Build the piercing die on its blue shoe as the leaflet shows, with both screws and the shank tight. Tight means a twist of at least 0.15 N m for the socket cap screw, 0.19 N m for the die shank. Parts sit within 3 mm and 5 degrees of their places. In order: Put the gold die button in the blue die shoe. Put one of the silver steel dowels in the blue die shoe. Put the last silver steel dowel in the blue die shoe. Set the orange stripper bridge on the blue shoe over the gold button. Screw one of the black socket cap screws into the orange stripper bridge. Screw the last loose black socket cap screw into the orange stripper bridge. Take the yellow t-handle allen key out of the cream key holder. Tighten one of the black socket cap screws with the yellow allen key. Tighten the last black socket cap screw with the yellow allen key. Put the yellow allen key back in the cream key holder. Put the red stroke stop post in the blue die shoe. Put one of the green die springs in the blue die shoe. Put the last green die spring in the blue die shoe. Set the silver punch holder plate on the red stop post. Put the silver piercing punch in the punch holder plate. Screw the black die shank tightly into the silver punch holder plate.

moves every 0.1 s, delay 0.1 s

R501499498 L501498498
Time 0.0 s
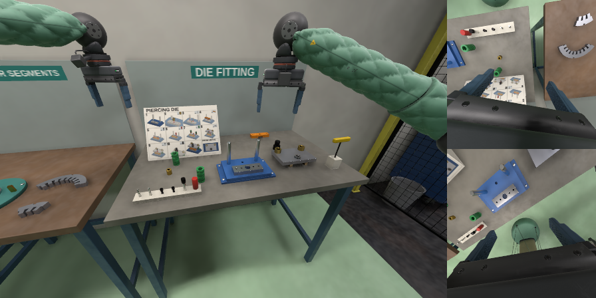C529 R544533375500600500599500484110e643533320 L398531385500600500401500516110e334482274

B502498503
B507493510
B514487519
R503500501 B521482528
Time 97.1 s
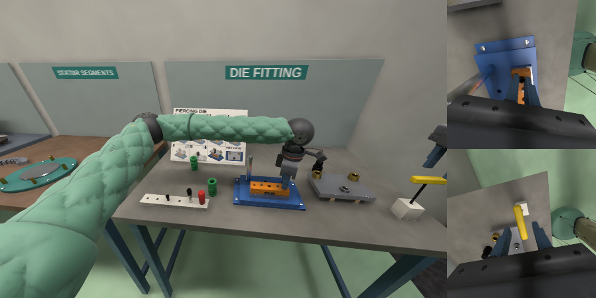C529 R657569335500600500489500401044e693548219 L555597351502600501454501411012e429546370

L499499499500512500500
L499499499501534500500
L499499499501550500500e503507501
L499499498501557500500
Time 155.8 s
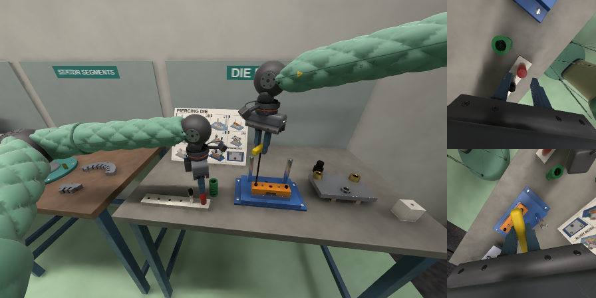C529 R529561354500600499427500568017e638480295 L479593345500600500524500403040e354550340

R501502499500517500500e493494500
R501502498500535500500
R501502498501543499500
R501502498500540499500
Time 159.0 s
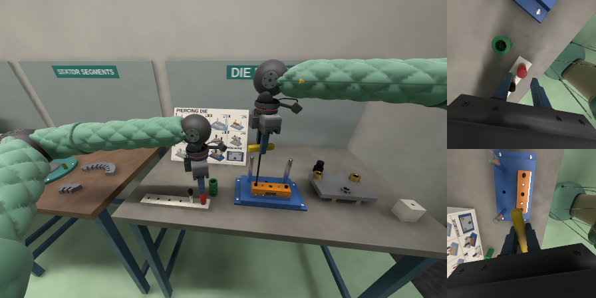C529 R529561354501600501519500402017e646509308 L478593344500600500524500403040e354550340

R500502499
R500502499500503501500
R500502499500517501500
R501502499500533501500
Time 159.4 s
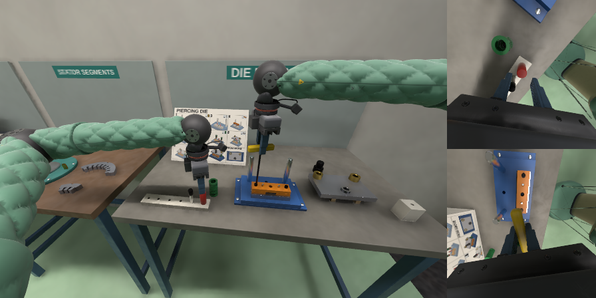C529 R529561354501600501515501401017e646509308 L478593344500600500524500403040e354550340

R501502499500542500500e497490497
R501501499500541500500
R501501499500527499500
hold
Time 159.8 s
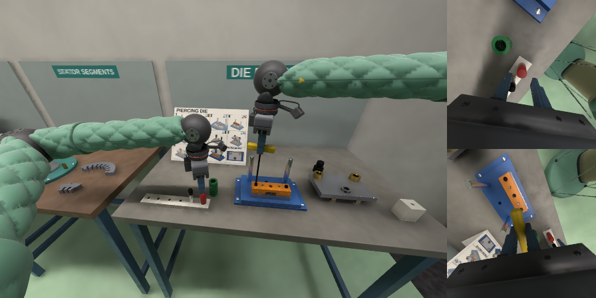C529 R529561354500600500459500409017e645503306 L478592344500600500524500403040e354550340

hold
hold
R501501498500518500500e497495500
R501501498500535500500
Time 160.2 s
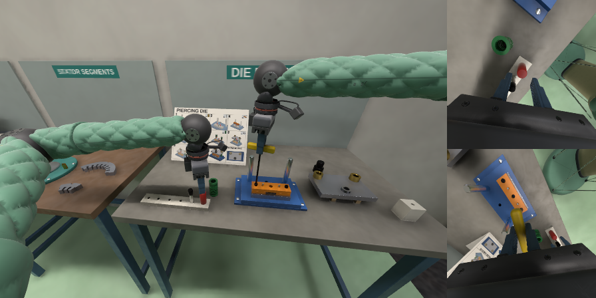C529 R529561354500600500456500410017e645503306 L479592344500600499524500403040e354550340

R501501498500543499500
R501501498500540499500e494486497
R501501499500526500500
hold
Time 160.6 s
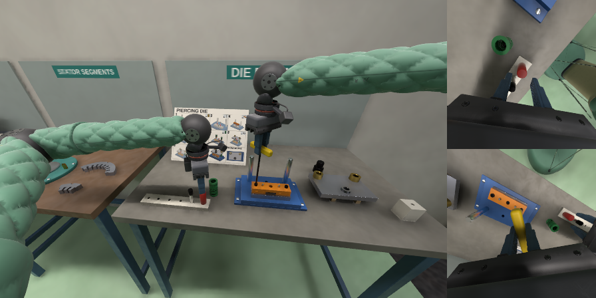C529 R529562354500600500413500450017e644496302 L478593344500600499524499403040e354550340

hold
hold
R501498498500512500500
R501498498500524499500
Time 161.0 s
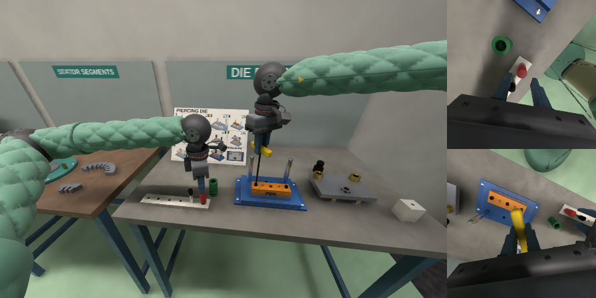C529 R529562354500600500412500453017e644496302 L478593344500600500524500403040e354550340

R501498498500529499500
R501498499499528499500e495491499
R502498499499519500500
hold
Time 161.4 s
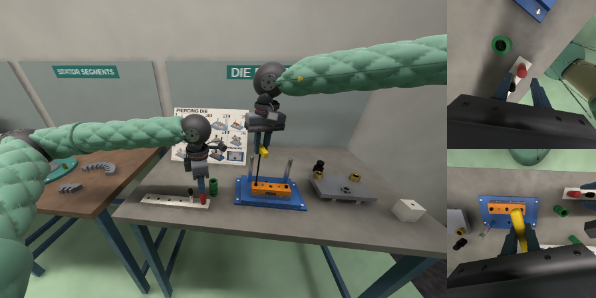C529 R529562354500600500401500488017e643492301 L478592344500600500524500403040e354550340

hold
hold
R501498498500514499500
R501498498500525499500
R501498498500520499500
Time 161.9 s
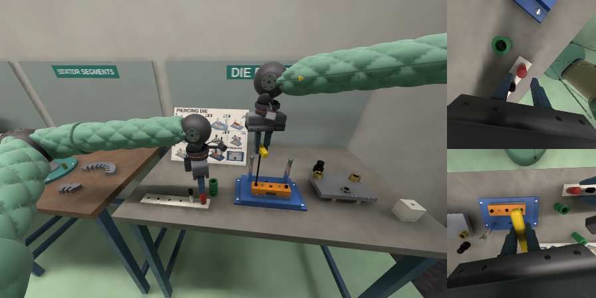C529 R529562354500600500400500496017e642491300 L478592344500600499524500403040e354550340

hold
R501498499500504500500
hold
hold
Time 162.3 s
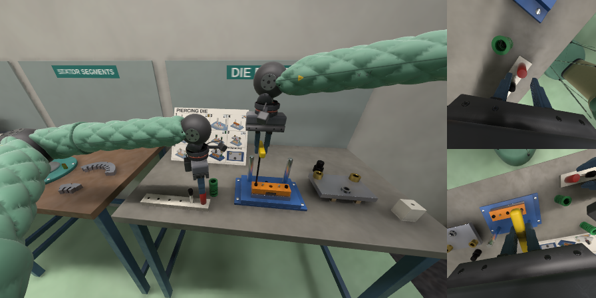C529 R529562354500600500401500512017e642490299 L478592344500600500524500403040e354550340

R501498499500498500500
R501498499500494500500e498503504
hold
R501498498500498500500
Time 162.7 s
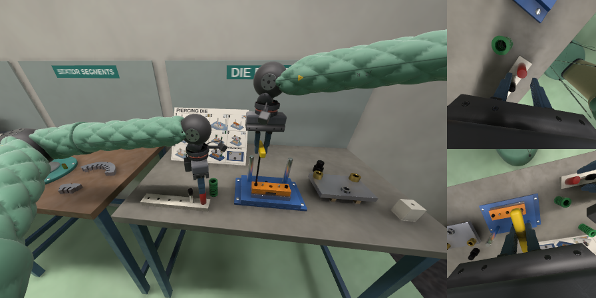C529 R529562354500600500400500507017e642490299 L478592344500600499524500403040e354550340

hold
hold
R501493498
R502487498500498499500
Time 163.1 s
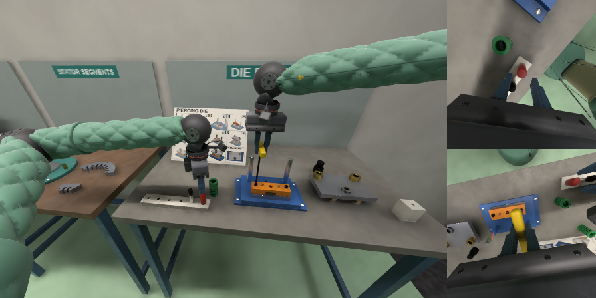C529 R529561354500600500400500506017e642489299 L478592344500600500524500403040e354550340

R505483498500486499500
R508484498500472500500
R512491498500461500500e512520504
R515496498500453500500e515524503
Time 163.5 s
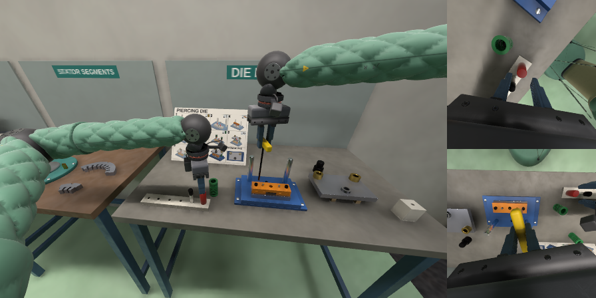C529 R532556354501600500404501470017e645493299 L479592344500600500524500403040e354550340

R516499497499450500500e516526503
R516499497499449500500e515526503
R515498497500448500500e513525503
R515499496500448500500e513525502
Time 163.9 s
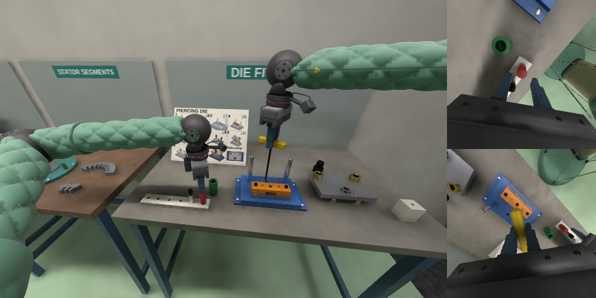C529 R538556353501600500450501413017e652502298 L478593344500600500524500403040e354550340

R515499496500449500500e512525501
R515498497500449500500e511524501
R515498498500449500500e511523500
R514499497500449500500e510522500
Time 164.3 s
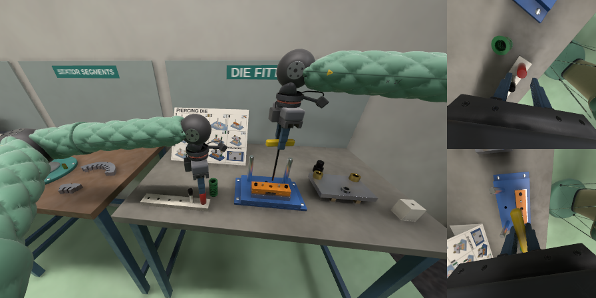C529 R545555352500600501522501403017e657511297 L478592344500600500524500403040e354550340

R515499497500448500500e510522499
R515499497500449500500e508521500
R515499497500450500500e509521499
R515499497500449500500e508520499
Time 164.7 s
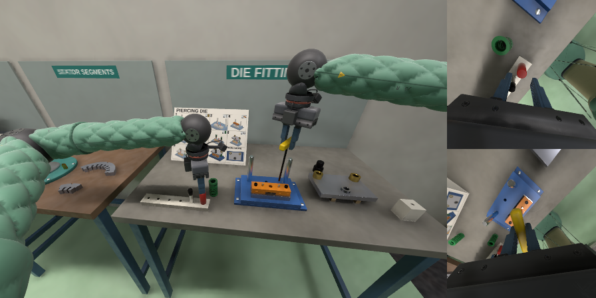C529 R551556351499600501583501444017e662519295 L478593344500600500524500403040e354550340

R514498497500451499500e507518499
R512498497500456499500e507517499
R509501497500465500500e504515500
R507503498500473500500e503513501
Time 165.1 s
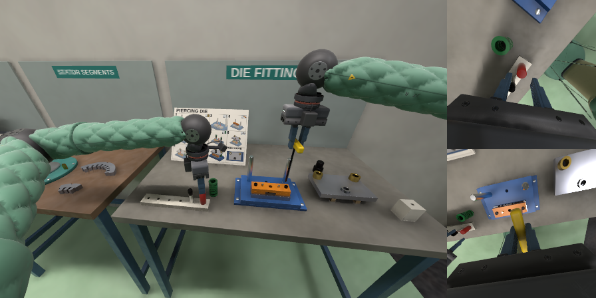C529 R556556351500600500600500499017e665524294 L478593344500600500524500403040e354550340

R504505498500485500500
R502506499500495500500
R500504499500499500500
hold
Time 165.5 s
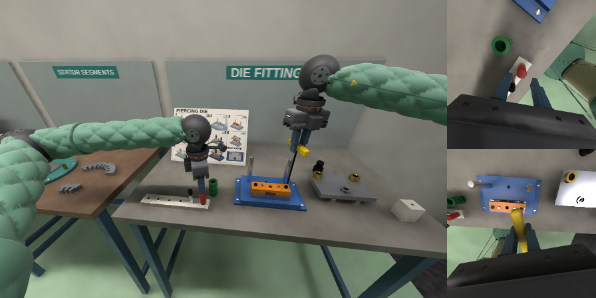C529 R557559351499600500598500518017e666528293 L478593344500600500524500403040e354550340

hold
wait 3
R499498499
hold
hold
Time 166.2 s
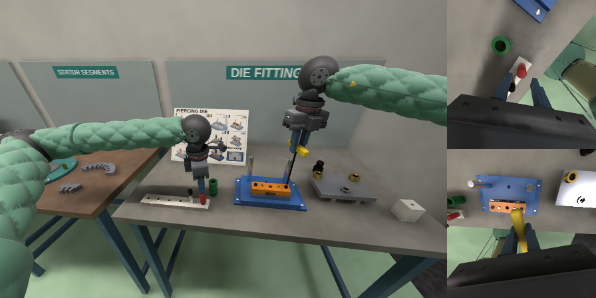C529 R557559351499600500598501518017e666528293 L478593344500600500524500403040e354550340

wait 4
R500502499
R500505499
R500506499
R500505499
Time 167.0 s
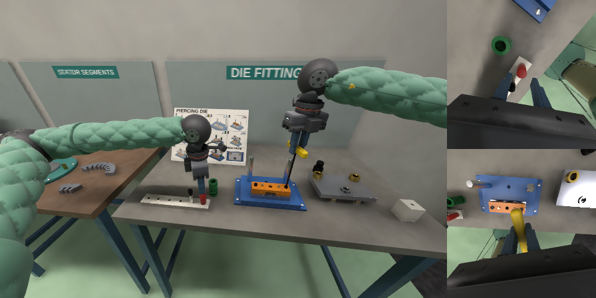C529 R557560351499600500598501518017e666529293 L478593344500600500524500403040e354550340

R500503499
R499500499500503500500
R499498499501521500500e498496501
R499498498501540500500
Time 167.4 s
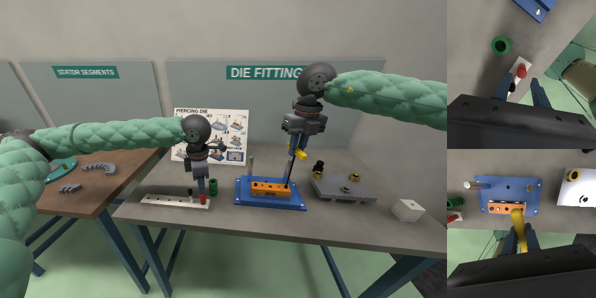C529 R557562351500600500600500506017e666529293 L478593344500600500524500403040e354550340

R500498499501551500500e498489498
R500498499500552500500
R500498499500552500500
R499498499500552500500e497489499
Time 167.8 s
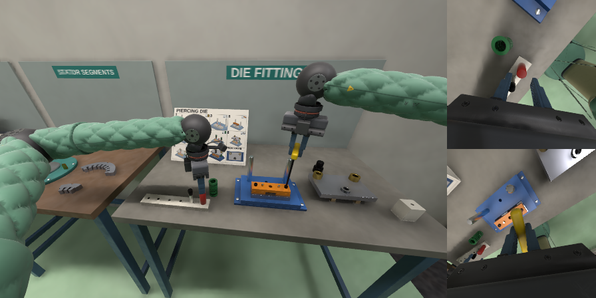C529 R557562351500600500583500444017e666525292 L478593344500600500524500403040e354550340

R500498499500552500500
R500498499500552500500
R500498499500552500500e496489500
R500498499500552500500
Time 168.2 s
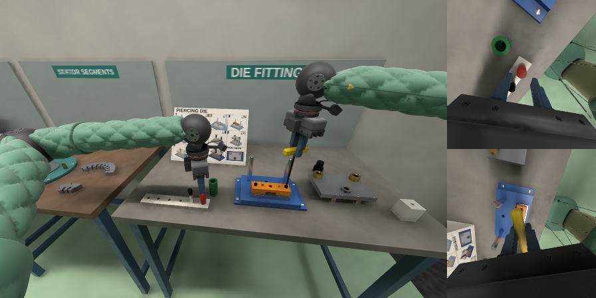C529 R557562351500600500521500402017e666520290 L478592344500600500524500403040e354550340

R500498499500552500500e496488499
R500498499500552500500
R500498499500551500500e496489499
R500498499500552500500
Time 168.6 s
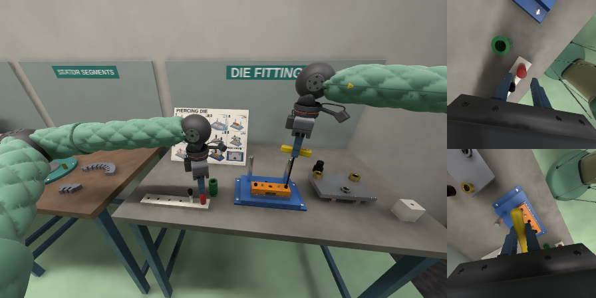C529 R557562351500600500447500415017e665514288 L478593344500600500524500403040e354550340

R500498499500553500500e495488499
R500498499500548500500
R500498499500532500500
hold
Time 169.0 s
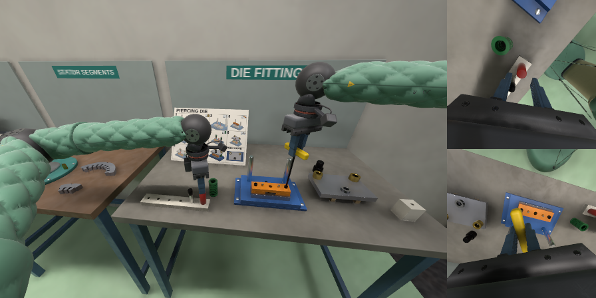C529 R557562351500600500404500471017e665509286 L478593344500600500524500403040e354550340

hold
hold
R500498499500498500500
R500498499500494500500
hold
